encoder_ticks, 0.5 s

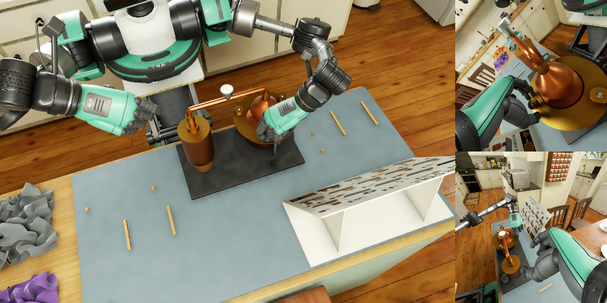R joints 114 34 -62 74 125 -89 18, 468 -47 414, -43 38 -82, 66 75 0, 30, tips 15 16 124, 15 77 125, 7 44 74, -10 40 66, -21 39 59. L joints 83 55 -49 88 114 -101 -59, 483 242 191, 1 0 -100, 12 99 0, 36, tips 15 -21 124, 24 -73 125, 6 -72 126, -10 -40 66, -22 -39 60. Torso joints 233. Base. Camera 930 13 929, -51 11 -85, 31 95 -7
3349,2436,1343,2886,3465,1041,2255,30,15,16,124,15,77,125,7,44,74,-10,40,66,-21,39,59,2988,2677,1490,3044,3344,901,1379,36,15,-21,124,24,-73,125,6,-72,126,-10,-40,66,-22,-39,60,233,0,0,2048

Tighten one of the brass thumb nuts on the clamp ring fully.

3350,2436,1343,2885,3465,1040,2254,30,15,16,124,15,77,125,7,44,74,-10,41,65,-21,39,59,2960,2790,1492,3200,3266,1087,1692,30,15,-24,124,23,-70,126,6,-69,126,-10,-40,66,-22,-39,60,232,0,0,2048
